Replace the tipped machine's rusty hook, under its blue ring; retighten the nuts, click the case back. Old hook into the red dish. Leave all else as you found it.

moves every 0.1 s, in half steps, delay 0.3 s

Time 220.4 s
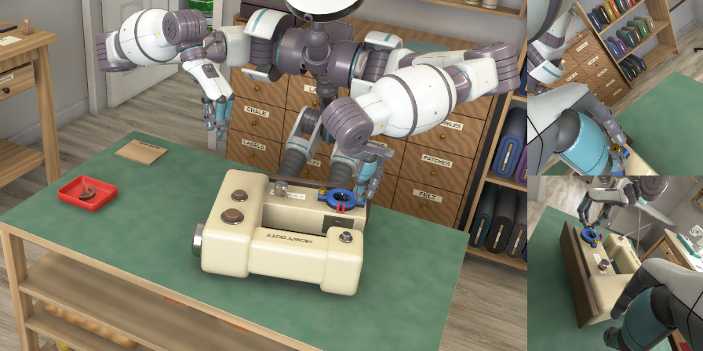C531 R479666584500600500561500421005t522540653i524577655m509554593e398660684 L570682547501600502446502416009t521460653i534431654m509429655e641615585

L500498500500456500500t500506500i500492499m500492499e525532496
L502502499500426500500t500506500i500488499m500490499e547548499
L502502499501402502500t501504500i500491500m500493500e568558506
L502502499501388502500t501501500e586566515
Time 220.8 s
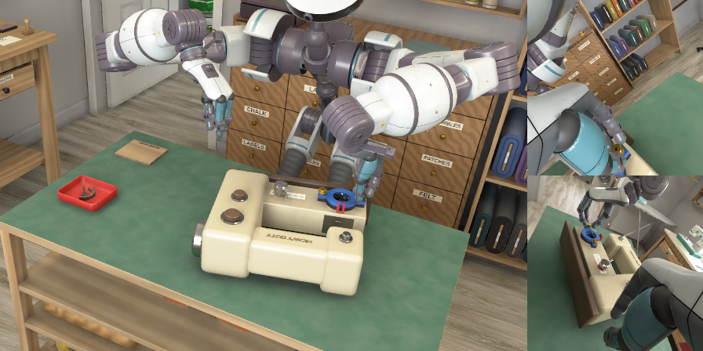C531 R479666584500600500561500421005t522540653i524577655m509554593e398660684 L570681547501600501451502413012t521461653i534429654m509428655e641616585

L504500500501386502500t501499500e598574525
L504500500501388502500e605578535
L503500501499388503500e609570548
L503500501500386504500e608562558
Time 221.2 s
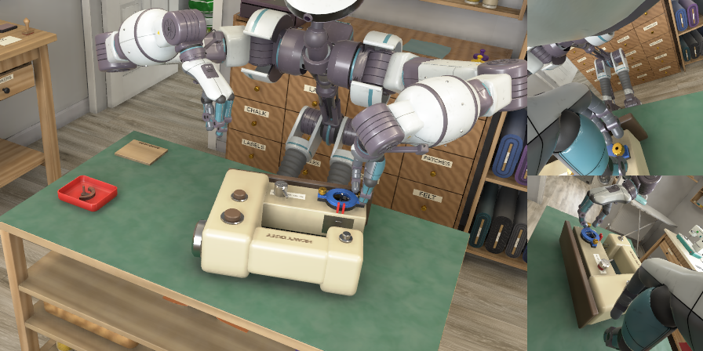C531 R479666584500600500561500421005t522540653i524577655m509554593e398660684 L569682547501600501509501400028t521467653i534418654m509419655e653626586

L503498501500386504500
L503498501500390504500
L501496502497396504500e579514568
L499500503497404504500
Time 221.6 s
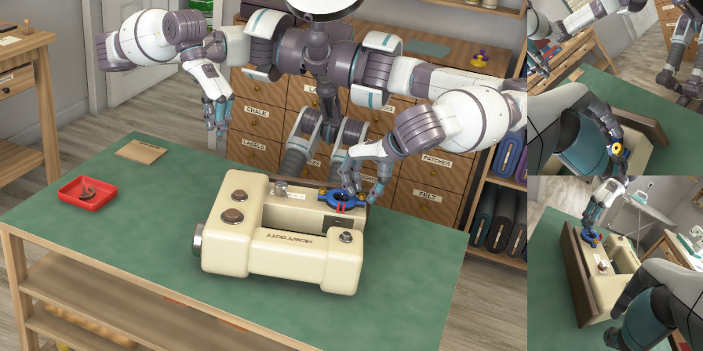C531 R479666584500600500561500421005t522540653i524577655m509554593e398660684 L570682546500600501576500435027t521466653i534418654m509419655e672639594

L499498503497410504500
L499502503496414502500
L500500500496416502500e526522525
L498500501496418502500e514528511
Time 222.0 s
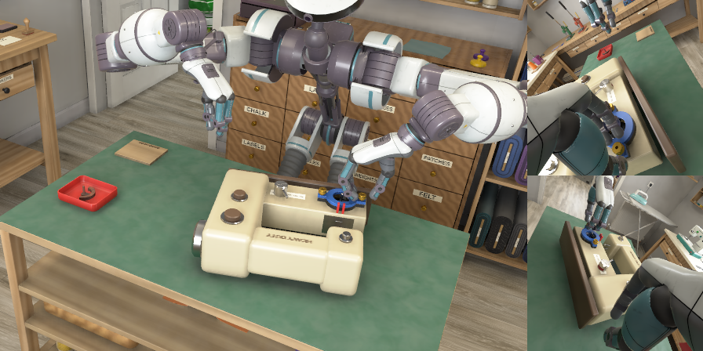C531 R479666584500600500561500421005t522540653i524577655m509554593e398660684 L570681547499600501600501502027t521466653i534418654m509419655e688643606

L500500500498416501500
L498500501497416499500e487512484
L498500501497414499500
L498502501497408499500
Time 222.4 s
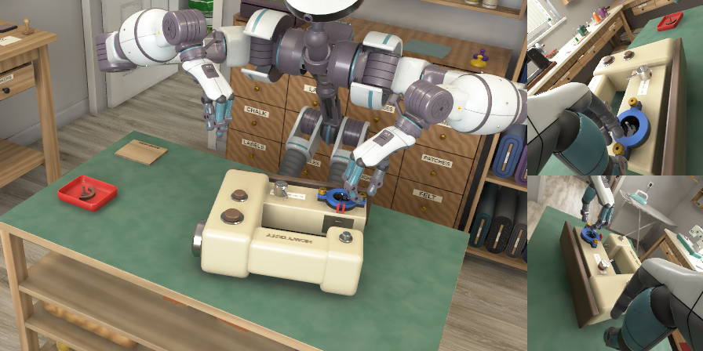C531 R479666584500600500561500421005t522540653i524577655m509554593e398660684 L570682547498600500582501557027t521466653i534418654m509419655e693647611

L498498501498402496500
L498500501498396496500
L496500500498392496500
L497502499498388496500e398462426
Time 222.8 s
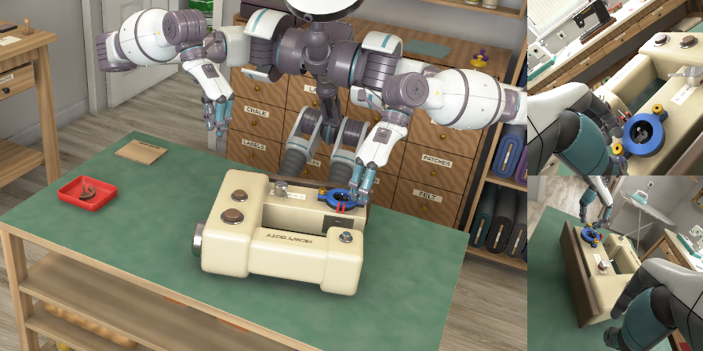C531 R479666584500600500561500421005t522540653i524577655m509554593e398660684 L570682547498600499536502593027t521466653i534418654m509419655e689648607

L496500500500388496500e388442433
L497498499501398493500e397410456
L497498499501414493500e410390478
L500496500499426494500e424386496
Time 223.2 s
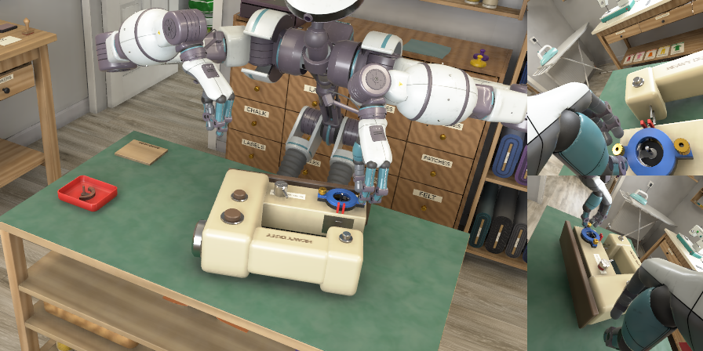C531 R479666584500600500561500421005t522540653i524577655m509554593e398660684 L570682547498600499464501593027t521466653i534418654m509419655e674642594

L503496501500424496500e424398500
L503498501501410497500e416404502
L501498497501404497500e418420501
L499498498501420497500e435448499
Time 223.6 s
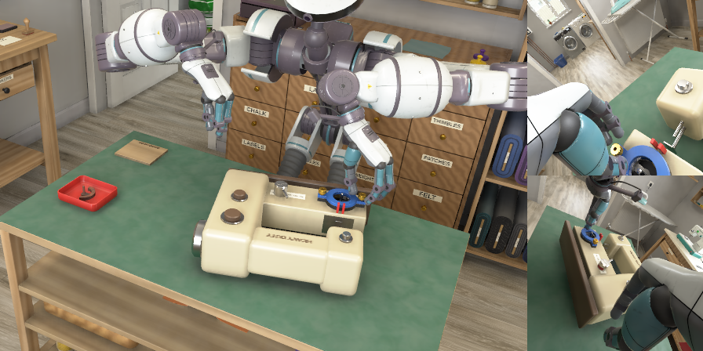C531 R479666584500600500561500421005t522540653i524577655m509554593e398660684 L569682546500600499416501555027t521466653i534418654m509419655e657624589

L500500500503444496500
L502500499501470497500e479490497
L502500499502486499500
hold
